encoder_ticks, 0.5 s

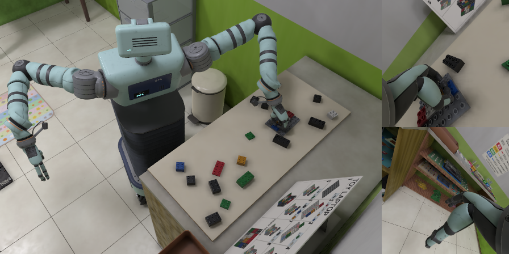R joints -56 50 65 134 106 -63 11, 262 -499 823, 0 1 -100, 100 0 0, 81, tips 13 -10 103, 18 89 104, 3 90 105. L joints 113 119 -108 127 -136 60 -130, 472 442 841, 1 0 -100, -94 -35 -1, 0, tips 15 -32 89, 16 -45 91, 5 -36 62. Torso joints 112. Base. Camera 1048 -216 1892, -55 24 -80, 41 91 0
1413,2623,2790,3568,3258,1335,2174,81,13,-10,103,18,89,104,3,90,105,3331,3403,819,3497,501,2731,573,0,15,-32,89,16,-45,91,5,-36,62,112,0,0,2048

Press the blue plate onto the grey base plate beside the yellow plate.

1411,2622,2796,3569,3262,1334,2175,81,13,-10,103,18,89,104,3,90,105,3326,3406,830,3500,510,2741,561,0,14,-31,90,15,-47,92,4,-36,62,111,0,0,2048
